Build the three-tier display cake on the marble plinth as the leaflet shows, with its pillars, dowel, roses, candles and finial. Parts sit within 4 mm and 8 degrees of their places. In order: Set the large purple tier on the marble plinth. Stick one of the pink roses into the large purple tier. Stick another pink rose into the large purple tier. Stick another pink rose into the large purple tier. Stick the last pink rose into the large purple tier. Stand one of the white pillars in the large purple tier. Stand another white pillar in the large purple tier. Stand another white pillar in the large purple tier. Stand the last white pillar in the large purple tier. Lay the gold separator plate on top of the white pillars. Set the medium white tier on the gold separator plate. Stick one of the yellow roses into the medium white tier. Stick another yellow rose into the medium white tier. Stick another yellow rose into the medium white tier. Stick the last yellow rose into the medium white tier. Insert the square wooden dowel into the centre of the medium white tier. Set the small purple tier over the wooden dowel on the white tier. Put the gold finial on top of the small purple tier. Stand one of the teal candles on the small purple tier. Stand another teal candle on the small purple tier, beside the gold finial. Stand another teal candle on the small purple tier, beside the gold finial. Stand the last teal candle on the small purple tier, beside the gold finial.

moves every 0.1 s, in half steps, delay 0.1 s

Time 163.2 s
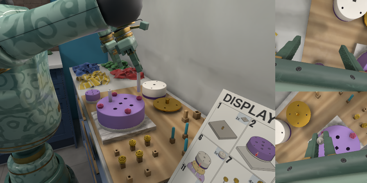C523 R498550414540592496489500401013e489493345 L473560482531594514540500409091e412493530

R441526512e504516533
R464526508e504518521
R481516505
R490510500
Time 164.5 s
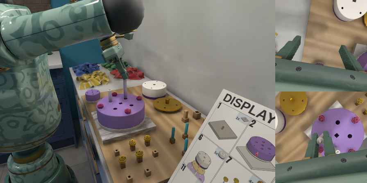C523 R487558417539592496489500401013e490497353 L473560482531594514540500409091e412492530

R498532498
R498544500
R500552500
R500552500
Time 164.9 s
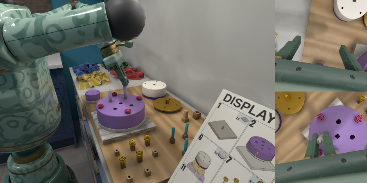C523 R487566417539592495489499401013e491501354 L473560482531594514540500409091e412492530

R498548500
R498538500
R500522498
hold
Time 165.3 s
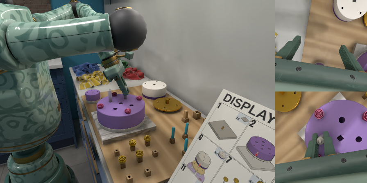C523 R487575417539592495489499401013e492507355 L473560482531594514540500409091e412492530

hold
hold
R498500500500500500515
hold
hold
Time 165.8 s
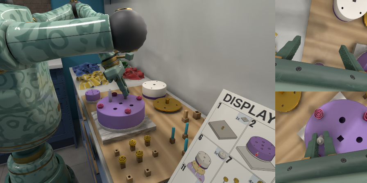C523 R487576417539592495489499401027e492508355 L473560482531594514540500409091e412492530

hold
R500492500
R500480500
R500460500e499484492
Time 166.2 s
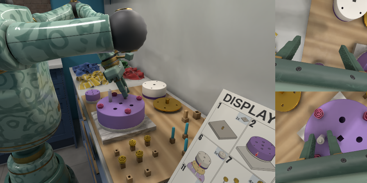C523 R487575417539592495489499401028e492507355 L473560482531594514540500409091e412492530

R498440500e495468493
R516438493e495464481
R545454484500502500500
R573470474500504500503
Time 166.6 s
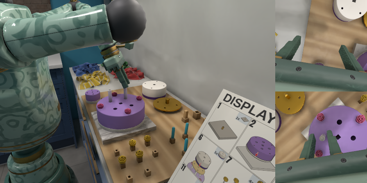C523 R489563416539592495489500401028e491501350 L473560482531594514540500409091e412492530

R591476469500506498500
R595484466499508496500
R598490464499510496500
R600494462499510496504
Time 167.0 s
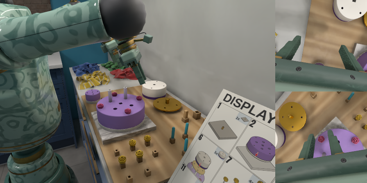C523 R506559410540591493485499401031e490499343 L473560482531594514540500409091e412492530

R600498464499510494500
R600502464499510494503
R598504464499512494500
R600506464499512494500
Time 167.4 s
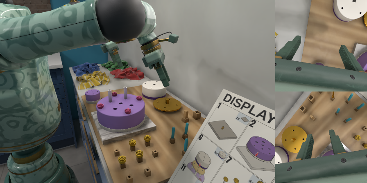C523 R528559402542590489477499403038e490500339 L473560482531594514540500409091e412492530

R597510466499510494500
R600512464499510496500e506530513
R597514466501508496500e507532519
R593520467501508494503
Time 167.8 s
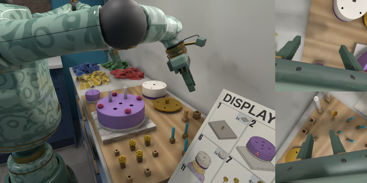C523 R549561395543589485469499405038e491504340 L473560482531594514540500409091e412492530

R586520470499506494500
R575520474499504496500
R560520482
R541518489501502496503
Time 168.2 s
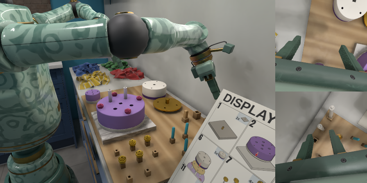C523 R568566388543588482464499407038e492510348 L473560482531594514540500409091e412492530

R523514494501500496503
R511508498
hold
hold
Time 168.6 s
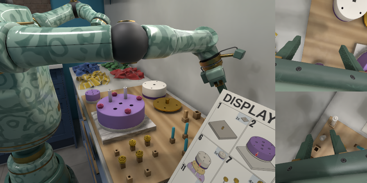C523 R574569386544588483464500407041e492513352 L473560482531594514540500409091e412492530

hold
hold
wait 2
R498514500
R498528500500502502500
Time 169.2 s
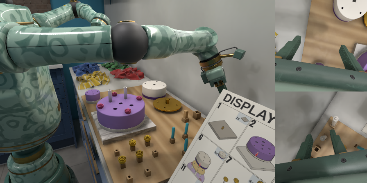C523 R574569386545588483464500407041e492513352 L473560482531594514540500409091e412492530

R500536500
R500538500
R498536500
R500528500
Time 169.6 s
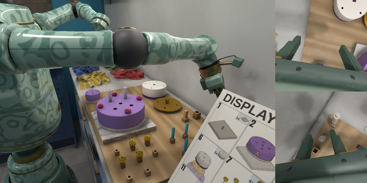C523 R574577386543588482463499407041e492518354 L473560482531594514540500409091e412492530

R500520500
R498512502
R498504500
hold
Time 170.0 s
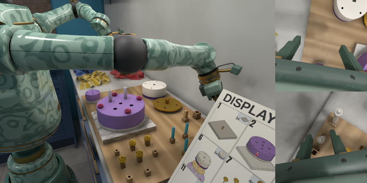C523 R574581386544588482463499407041e492520355 L473560482531594514540500409091e412492530

hold
R500498500500500500460
hold
hold
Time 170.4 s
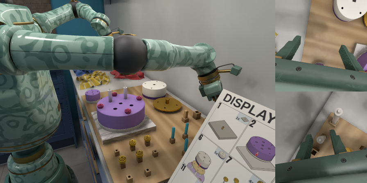C523 R574582386544588482463499407029e492520355 L473560482531594514540500409091e412492530

hold
R498498500
R498486500
R498470500
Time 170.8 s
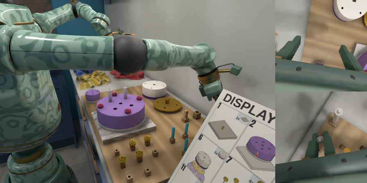C523 R574581386544588482463499407013e492520355 L473560482531594514540500409091e412492530

R498448500
R494434501
R465438502
R432452505500502500500
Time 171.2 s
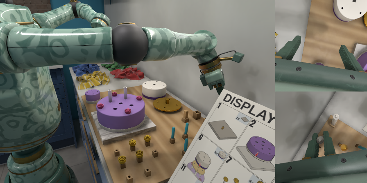C523 R573570386544588482463499407013e492515353 L473560482531594514540500409091e412492530

R410456505500506502500
R399458507500508502500e492462450
R393462508500510502500
R393466508500510502500
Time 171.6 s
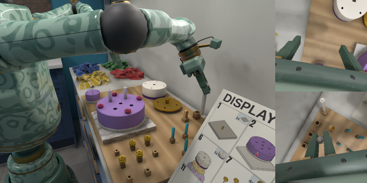C523 R554560388544587481460500408013e491505339 L473560482531594514540500409091e412492530

R391468508500510502500
R391468510500512502500
R389472509500512502500
R388476511498512502500
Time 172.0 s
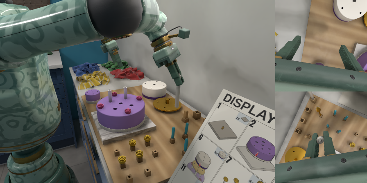C523 R531553390543587478453501412013e489497333 L473560482531594514540500409091e412492530

R386480511498512502500
R389482509500512502500e497484516
R389488509500512502500
R389496509500510502500
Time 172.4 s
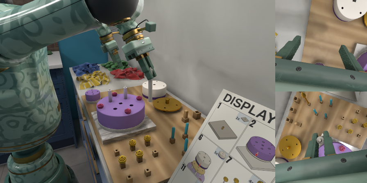C523 R507549392541587474446500416013e487491334 L473560482531594514540500409091e412492530

R390504511500508502500
R399514511500508502500
R419524508
R438528506
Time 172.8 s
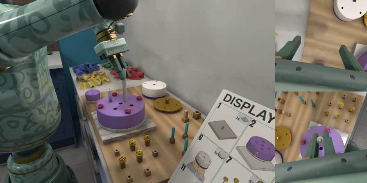C523 R486550394540587472441500419013e488490342 L473560482531594514540500409091e412492530

R461522503
R477516502
hold
hold
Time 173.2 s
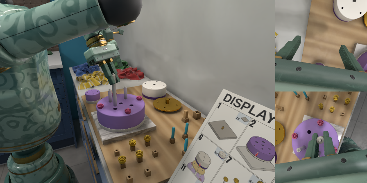C523 R478555395539588471441500419013e489493347 L473560482531594514540500409091e412492530

hold
R500504498
R500508498
R500512498
R500514498
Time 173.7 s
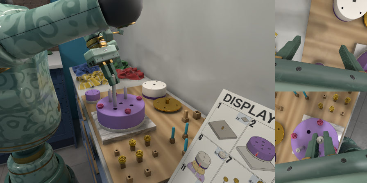C523 R478556394539588471441500419013e489494347 L473560482531594514540500409091e412492530

R500516500
R498518500
R498532500
R500544500
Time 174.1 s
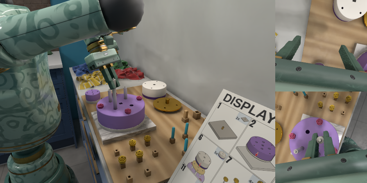C523 R478559394539588471441500419013e490496348 L473560482531594514540500409091e412492530

R500552500
R498554498500500498500
R498548498
R500538500500500500500
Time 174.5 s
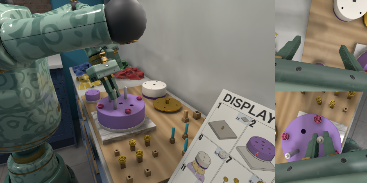C523 R478570394539587471441500419013e491503350 L473560482531594514540500409091e412492530

R500522500
hold
hold
R500502500500500500515
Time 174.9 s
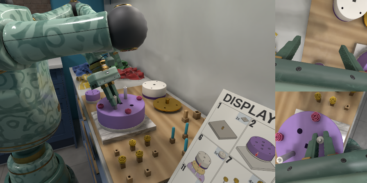C523 R478575394539587471441500420013e492506351 L473560482531594514540500409091e412492530

hold
hold
hold
R498492500
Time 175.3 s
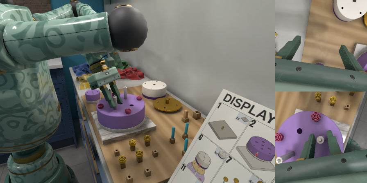C523 R479575394539587471441500420028e492506351 L473560482531594514540500409091e412492530

R498480500
R498460500
R498440500
R517438495
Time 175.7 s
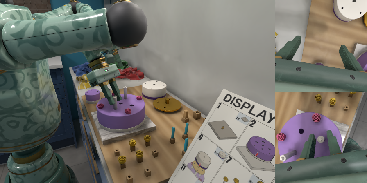C523 R478571394539587471441500419028e491503350 L473560482531594514540500409091e412492530

R549454488500498500500
R576470483500496500503
R593480478500496500500
R599484477500494500500
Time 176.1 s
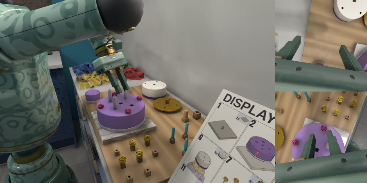C523 R488561392540587472442500419031e489495342 L473560482531594514540500409091e412492530

R601488477500492500500
R603492479500492498504
R605496478500490498500
R603498477500490500500
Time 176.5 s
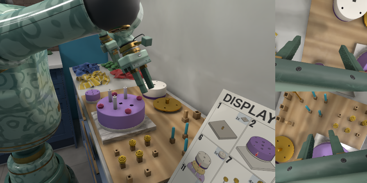C523 R509559388540588474446500416035e487494332 L473560482531594514540500409091e412492530

R603502477500490500500e501520482
R603504477500490498504e504524489
R603506477500488498500
R603510479500488498500
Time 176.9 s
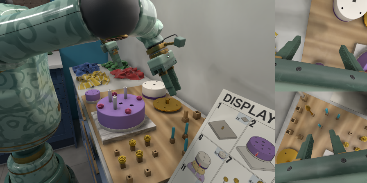C523 R532559383541588477452499412039e487498328 L473560482531594514540500409091e412492530

R601512479500490498500
R603514479500490498500
R601514481500490498500
R597516480500492498500
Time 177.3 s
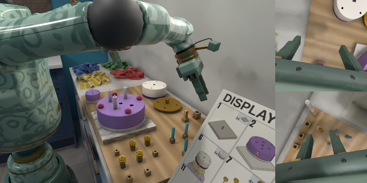C523 R554562378543588480459499409039e489502331 L473560482531594514540500409091e412492530

R591520481501494496500
R578522485501496496500
R563520491
R544516493500498498500
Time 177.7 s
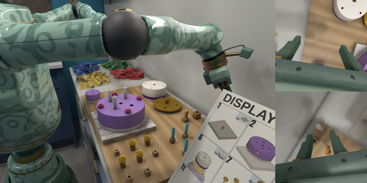C523 R575567373544588482463499407039e492511344 L473560482531594514540500409091e412492530

R525512496
R513508498
hold
hold
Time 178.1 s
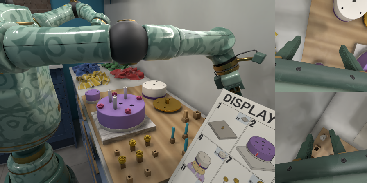C523 R580569372544588482464500407039e492513348 L473560482531594514540500409091e412492530

hold
hold
hold
R498512500
R498526500
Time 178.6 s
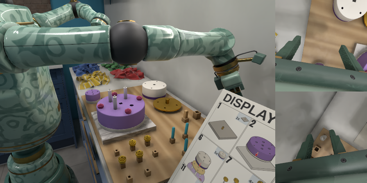C523 R580569372544588482464500407039e492513348 L473560482531594514540500409091e412492530

R498536498
R500538500
R500534500
R498530502
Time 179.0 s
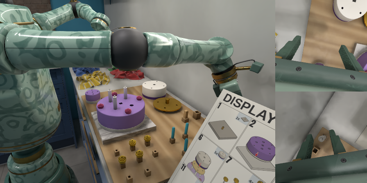C523 R580576372544588482464500407039e492517349 L473560482531594514540500409091e412492530

R498520500
R498512500
hold
R500500500
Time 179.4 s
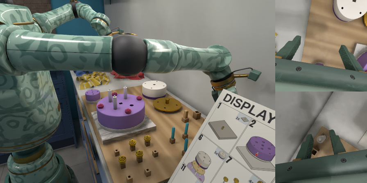C523 R580581372544588482464500407039e492520349 L473560482531594514540500409091e412492530

R500498500500500500461
hold
hold
hold
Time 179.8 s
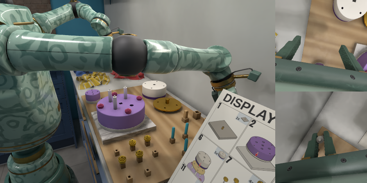C523 R580582372544588482464500407013e492520350 L473560482531594514540500409091e412492530

R498496500
R498486500
R498470500
R498450500
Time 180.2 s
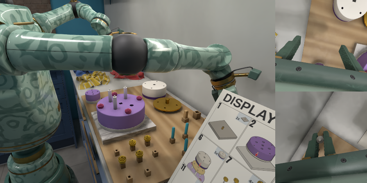C523 R580580372544588482464500407013e492519349 L473560482531594514540500409091e412492530

R495436503
R476442524
R454454545
R434462555
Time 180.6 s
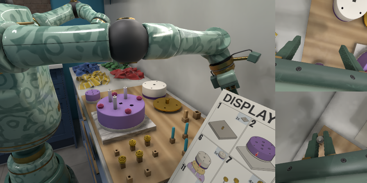C523 R577568376545588482464500407013e492512347 L473560482531594514540500409091e412492530

R419464557
R410466551e494464477
R405470546500500502500e493468481
R403474544e493472484
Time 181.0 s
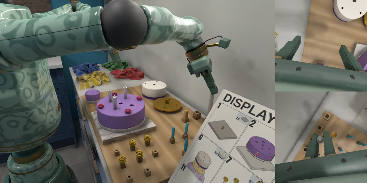C523 R560560387545587482464500407013e491503341 L473560482531594514540500409091e412492530

R402478540
R400478538
R397480535
R395484531
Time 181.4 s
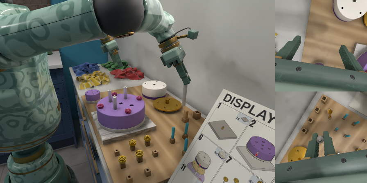C523 R539555396546587483464500407013e489497338 L473560482531594514540500409091e412492530

R394486528
R392490524
R393494520
R396500513
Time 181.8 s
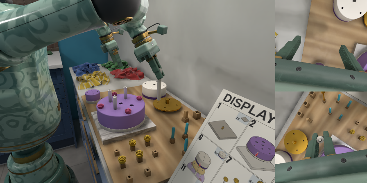C523 R516552401546587483464500407013e488491340 L473560482531594514540500409091e412492530

R403506508
R421512499e502504514
R440514494
R461512493
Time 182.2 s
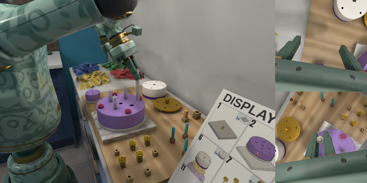C523 R498553402546587483464500407013e488489343 L473560482531594514540500409091e412492530

R476508496
hold
R496502499
hold
